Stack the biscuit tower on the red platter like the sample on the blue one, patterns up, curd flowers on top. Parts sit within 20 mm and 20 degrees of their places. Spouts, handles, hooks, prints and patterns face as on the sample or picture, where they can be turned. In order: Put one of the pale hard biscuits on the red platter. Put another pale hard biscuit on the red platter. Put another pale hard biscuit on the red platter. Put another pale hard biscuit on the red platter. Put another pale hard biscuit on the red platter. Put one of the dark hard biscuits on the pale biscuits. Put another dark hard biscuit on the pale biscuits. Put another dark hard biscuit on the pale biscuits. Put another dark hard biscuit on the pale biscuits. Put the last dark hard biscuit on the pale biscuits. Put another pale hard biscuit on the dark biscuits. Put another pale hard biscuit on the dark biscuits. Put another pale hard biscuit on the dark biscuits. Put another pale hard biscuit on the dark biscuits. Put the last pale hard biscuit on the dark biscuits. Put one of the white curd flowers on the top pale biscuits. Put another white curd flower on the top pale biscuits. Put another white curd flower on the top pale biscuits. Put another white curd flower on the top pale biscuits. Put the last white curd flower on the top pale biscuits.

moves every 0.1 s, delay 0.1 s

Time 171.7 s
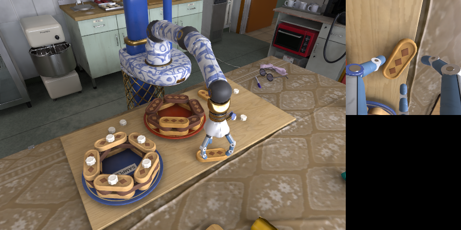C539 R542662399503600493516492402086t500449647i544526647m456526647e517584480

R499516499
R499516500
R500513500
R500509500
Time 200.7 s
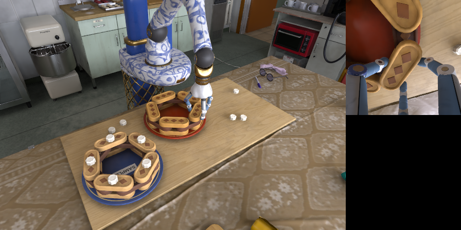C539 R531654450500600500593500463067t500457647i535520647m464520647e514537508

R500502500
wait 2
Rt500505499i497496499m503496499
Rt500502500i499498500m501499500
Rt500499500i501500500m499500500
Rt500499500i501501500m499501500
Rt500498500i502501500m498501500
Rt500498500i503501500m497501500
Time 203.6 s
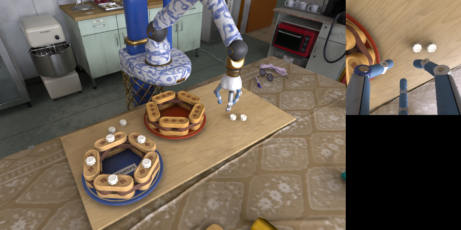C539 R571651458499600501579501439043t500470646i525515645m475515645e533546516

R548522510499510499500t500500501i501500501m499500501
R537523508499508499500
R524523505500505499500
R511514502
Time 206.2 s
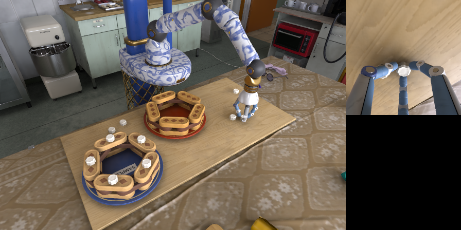C539 R587670462500600500571500430029t500478646i519511646m480511646e544562514

R496480499m504498499
R485471498500502500500
R473468496500504500500e486473508
R463470494500506500500i496498498
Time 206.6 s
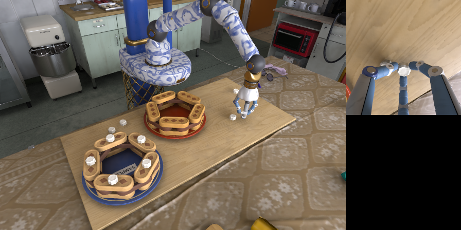C539 R581660461500600500569500428028t500479647i519511647m481511646e540553516

R458474493500506500500
R455478492500507501500
R454480492500507501500
R453481492501507501500
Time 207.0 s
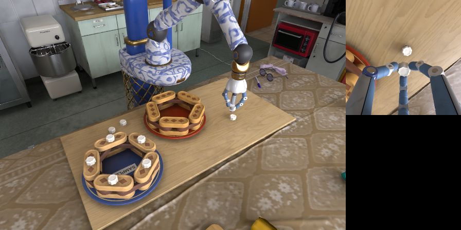C539 R563650457500600499562499422027t500479647i519511646m481511646e530542518

R453481492501507500500
R453482492500507501500
R453484492500507501500
R453488492501507501500
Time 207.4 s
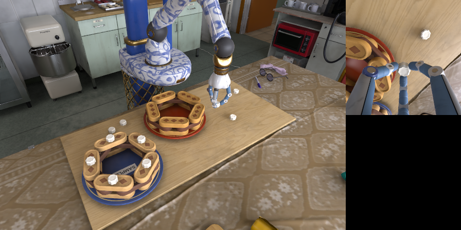C539 R543642454500600499554499416027t500479647i519511646m481511646e520535518

R454493492501507500500
R467506495500504500500
R483516497500502501500
R494514499500501501500
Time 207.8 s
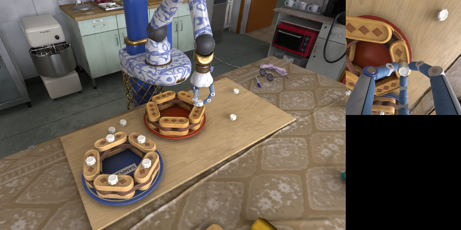C539 R529643451501600500548500412027t500479647i519511646m481511646e515533515

hold
R500500500
hold
R501501500
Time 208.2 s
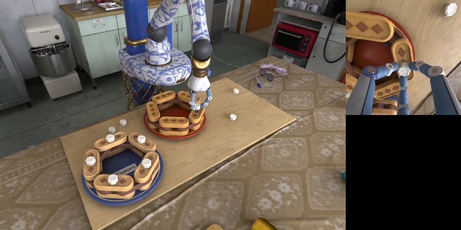C539 R528645451500600500548500412027t500479647i519511646m481511646e516534515

R501505501
R501510502
R501511502
R500508501i497500499m503497499
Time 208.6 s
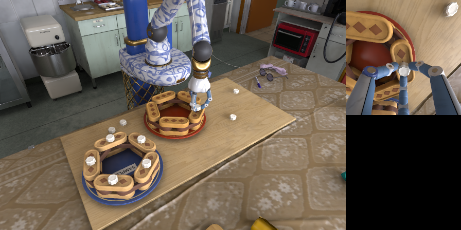C539 R529648451500600500548500412027t500479647i519511646m481511646e517535514

R500504500
hold
hold
hold
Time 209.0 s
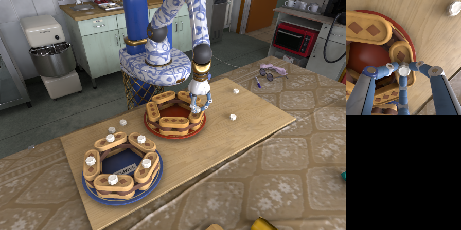C539 R529650451500600500548500412027t500479647i518511646m481510646e517535513

Rt500501499i499499499m502499499
Rt500501500i500499500m501500500
Rt500499500i501500500m499501500
Rt500498500i501501500m498501500
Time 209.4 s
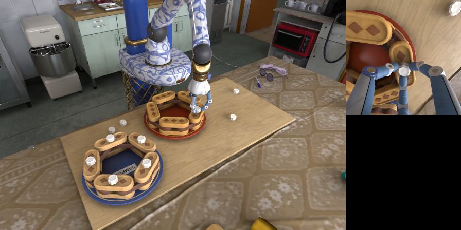C539 R529650451500600500548500412028t500479647i519511646m481511647e517535513

Rt500497500i502502500m497501500
Rt500497500i503502500m497501500
Rt500492500i506504500m494504500
Ri505502500
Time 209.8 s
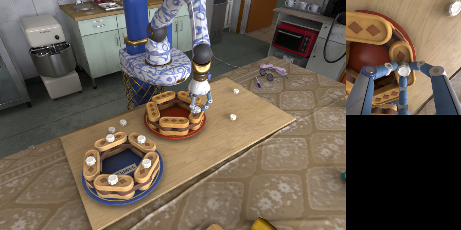C539 R529650451500600500548500412036t500475647i522514646m477512647e517535513

hold
hold
R501493500i501500500
R504481501
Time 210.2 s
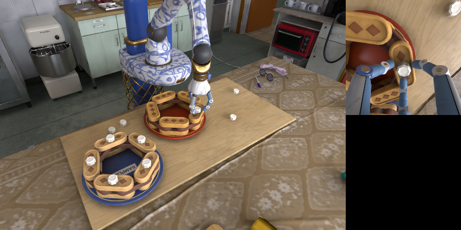C539 R529650451500600500548500412044t500469647i525515646m473515647e517535514

R516478504e504494514
R534487508500501500500
R548500511500502500500
R552509512500502500500
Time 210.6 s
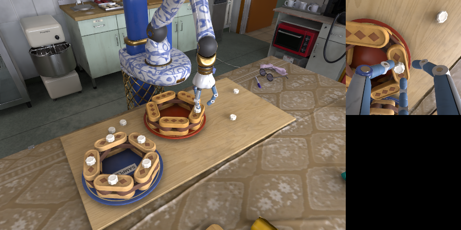C539 R539643454500600500547500412045t500469647i526515646m473515647e521535518

R551514512500502500500
R551517512
R550520512500501499500
R548523511500502499500
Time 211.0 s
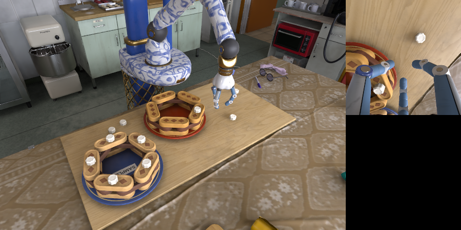C539 R560649459499600500545501411045t500469647i526515646m473515647e532542520

R539526509
R525528506
R511522503
R504511501
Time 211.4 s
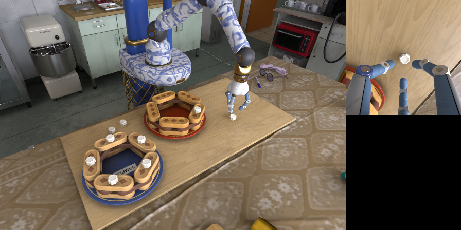C539 R574660463499600501543501410045t500469647i526515646m473515647e539551519

hold
hold
hold
hold
R499506500
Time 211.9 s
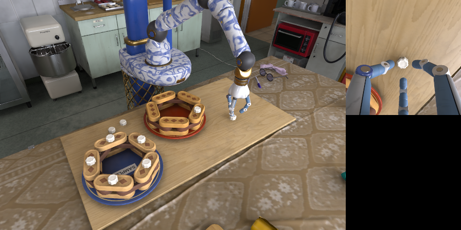C539 R575662463500600500543500410045t500469647i526515646m473515647e539551518

R499512501
R499516500
R500516500499500500500
R500513500
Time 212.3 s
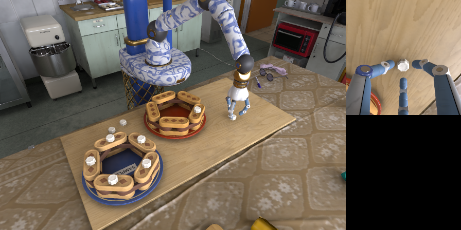C539 R574667463500600500543500410045t500469647i526515646m473515647e541554517

R501508501
R500504500
hold
hold
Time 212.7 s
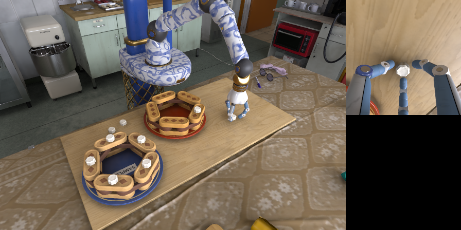C539 R575670463500600500543500410045t500469647i526515646m473515647e541555516

hold
Rt500506500i496498500m505497500
Rt500511500i491495500m510495500
Rt500512500i490494500m510494500
Rt500503499i496498499m504498499
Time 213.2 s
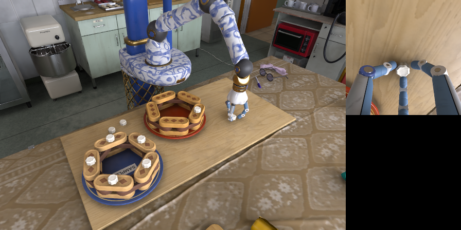C539 R575670463500600500543500410029t500478647i520511647m480512647e541555516

Rt500502499i497498499m503498499
Rm503498498
R499494500t500504499i497498499m504497499e501498504
R499485501
R492475503
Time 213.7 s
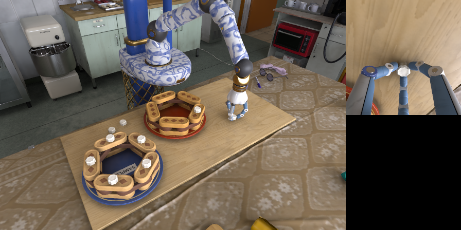C539 R574668463500600500543500410027t500479646i519511646m481511647e541554518

R481468506500499500500
R470466510500498500500
R463469513501497500500
R459474514501496501500
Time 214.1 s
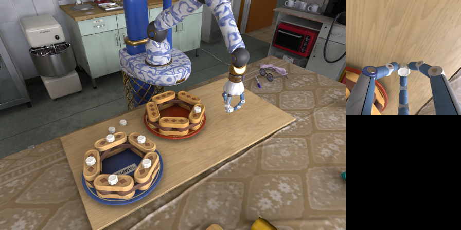C539 R566656466501600499545499411027t500479646i519511646m481511647e532541523

R457477515501496501500
R456478516500497501500
R455478515500497501500
R455479515501496501500
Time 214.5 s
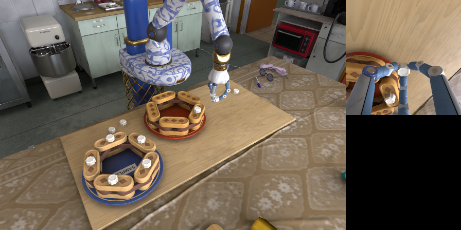C539 R547646472501600499549499413027t500479646i519511646m481511647e519529529

R455480515501496501500
R454486515501497501500
R455494516501497501500
R464506512500497501500
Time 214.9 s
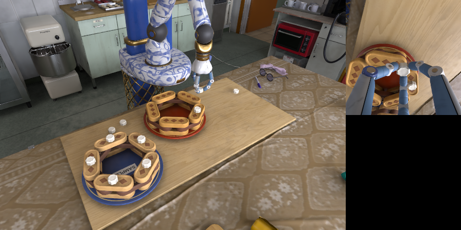C539 R529639478501600500554499416027t500479646i519511646m481511647e504521535

R480518506
R493520502
R498511500
hold
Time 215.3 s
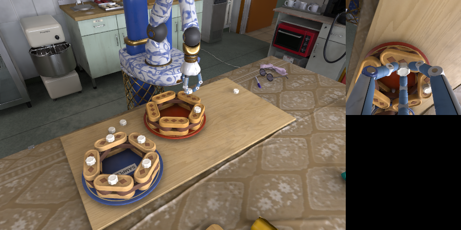C539 R521645481500600499556500417027t500479646i519510646m481511647e505522532

hold
hold
R501505501
R501510502
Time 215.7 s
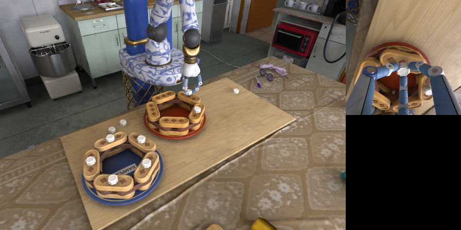C539 R521646481500600499556500417026t500479646i519510646m481511647e505522532

R500511501
R500508500501500500500
R500504500
hold
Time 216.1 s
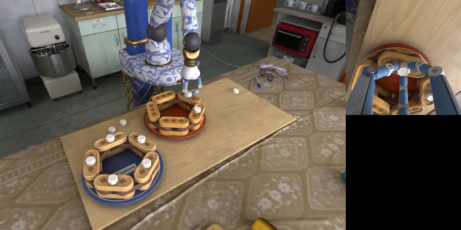C539 R521650481500600500556500417026t500479646i519510646m481511647e507523530

hold
hold
Rt500501500i498499500m501499499
Rt500499500i499500500m500500501
Ri501501500m499501500
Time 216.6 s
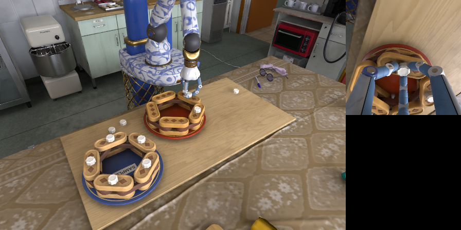C539 R521650481500600500556500417027t500479647i519511647m481511647e507523530

Rt500498500i502501500m498501500
Rt500498500i503501500
Rt500497500i503502500m497501500
Rt500493500i506504500m494504500
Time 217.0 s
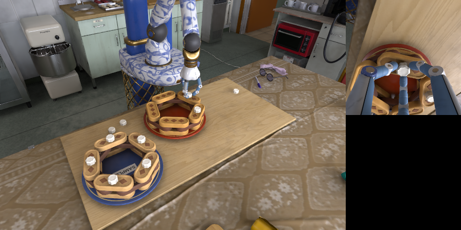C539 R521650481500600500556500417031t500477647i521512647m480512647e507523530

Ri505503500m494503500
Rt500495500
Ri502501500
hold
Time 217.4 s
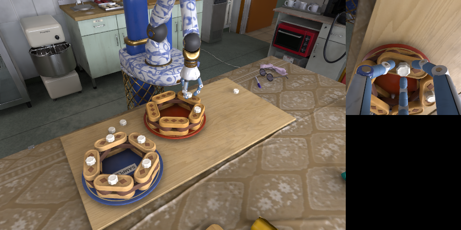C539 R521650481500600500556500417045t500470647i526515647m473515647e507523530

hold
R501494500
R503482501
R513477507
R528482517500502500500e500494520
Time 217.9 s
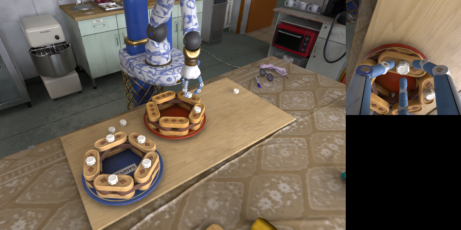C539 R523644482500600500556500417045t500470647i526515647m473515647e505521534

R541493523500503500500e510499517
R546502525500503500500
R545508525500503500500
R545511525500502499500
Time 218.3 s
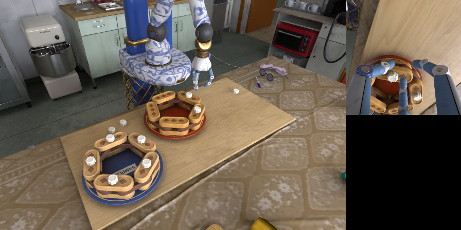C539 R539643491499600500553500415045t500470647i526515647m473515647e511522540

R545512525500502499500
R545512525500503499500
R545511525500503499500
R545511525500503499500
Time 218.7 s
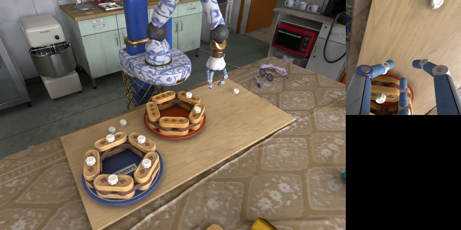C539 R557648502499600500549500413045t500470647i526515647m473515647e521526543

R545512525
R545512525500502499500
R545513525500503499500e528519514
R544515525500503499500e528521515
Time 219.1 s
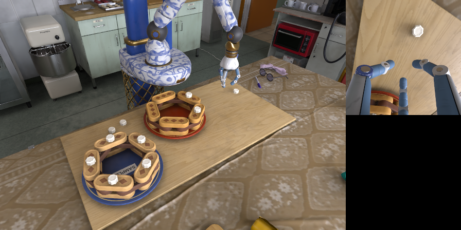C539 R579654514499600499545500411045t500470647i526515647m473515647e533533549

R538517521500502499500
R526520514500502499500
R514516507
R506508503
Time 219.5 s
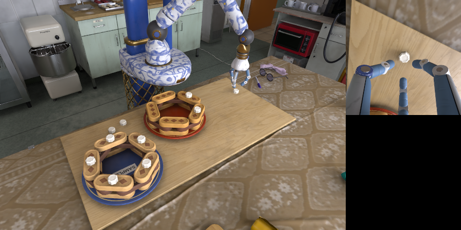C539 R590661521499600499543500410045t500470647i526515647m473515647e542541552

hold
hold
hold
R500506500
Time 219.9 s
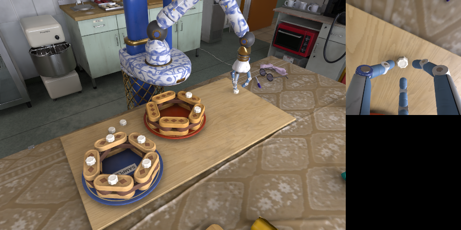C539 R591662522500600499543499410045t500470647i526515647m473515647e542541552

R500512501501500500500
R500516501
R500516500
R500513500
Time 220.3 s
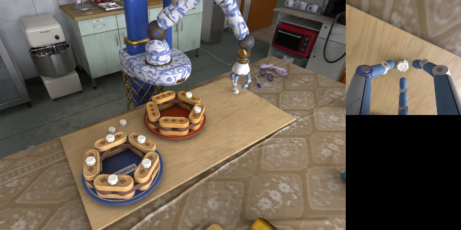C539 R591667522500600500543500410045t500470647i526515647m473515647e545545551

R500509500
hold
hold
hold
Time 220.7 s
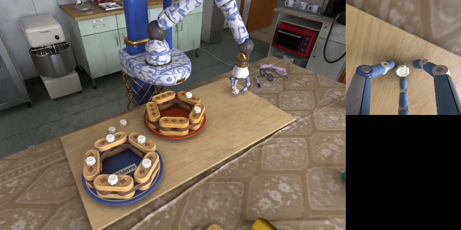C539 R591670522500600500543500410045t500470647i526515647m473515647e546546550

Rt500506500i495497500m506497500
Rt500511500i490495500m511494500
Rt500509500i492496500m508496500
Rt500503499i495497499m505497498
Rt500502499i498498499m503497498
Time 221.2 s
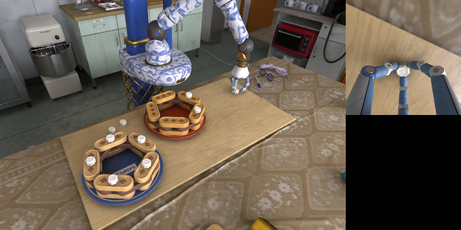C539 R591670522500600500543500410029t500478647i519511647m480512647e546546550

Rt500504499i496498499m505496498
R499494499t500505499
R498483499
R490473495
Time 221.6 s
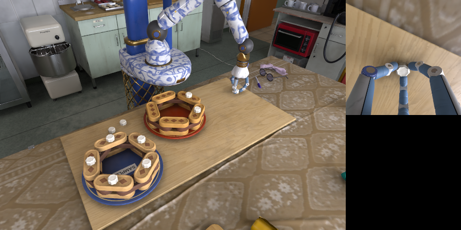C539 R591667522500600500543500410027t500478647i518510647m481511647e544544550

R476469488500501500500m504496498
R464471481500502500500
R458476478500502501500
R455481477500502501500
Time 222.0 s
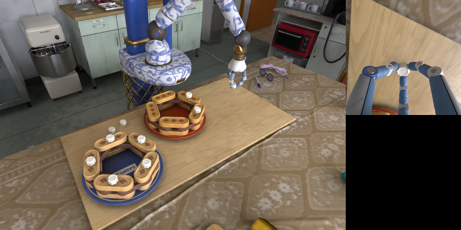C539 R578655515501600500541500409026t500478647i517510647m481511647e533533548

R453483476500503501500
R452485476500503501500
R452486476500503501500
R452486477500503501500
